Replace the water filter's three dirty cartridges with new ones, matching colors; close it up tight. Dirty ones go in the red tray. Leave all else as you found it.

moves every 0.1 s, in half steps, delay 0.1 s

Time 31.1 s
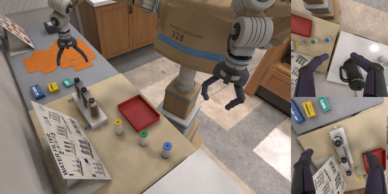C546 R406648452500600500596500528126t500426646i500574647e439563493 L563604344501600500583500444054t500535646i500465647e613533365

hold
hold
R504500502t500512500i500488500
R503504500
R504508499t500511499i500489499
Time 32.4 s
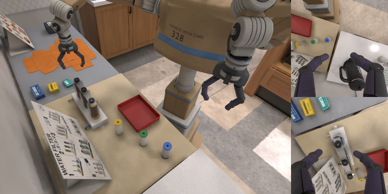C546 R406654451500600500596500528074t500450646i500541647e439566491 L563604344501600500583500444054t500535646i500465647e613533365

R503510500t500508500i500490500e496520493
R503512500t500508500i500495500e498516494
R503512500t500511500i500496500e499510490
R504510499t500512500
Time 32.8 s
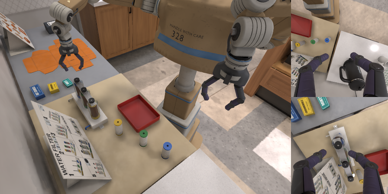C546 R406658451500600500596500528052t500460646i500529647e438569491 L563604344501600500583500444054t500535646i500465647e613533365

R504510499t500504499i500491498
R504512499t500515496i500475492
R504512499t500504499i500495499
R504512499t500501501i500508502e498518491
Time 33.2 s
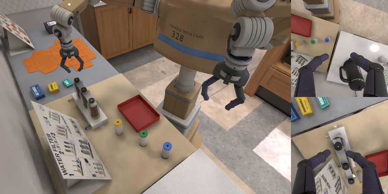C546 R406661450500600500596500528030t500472645i500519644e438570490 L563604344501600500583500444054t500535646i500465647e613533365

R503510500e498522491
R503510500e499514490
R504512499
R503512497
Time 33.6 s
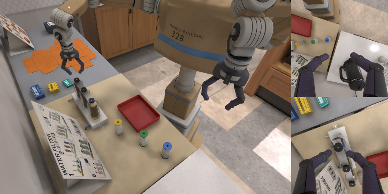C546 R406664450500600500596500528036t500473646i500525646e438573490 L563604344501600500583500444054t500535646i500465647e613533365

R503510497
R504510499
R503512500
R503512500
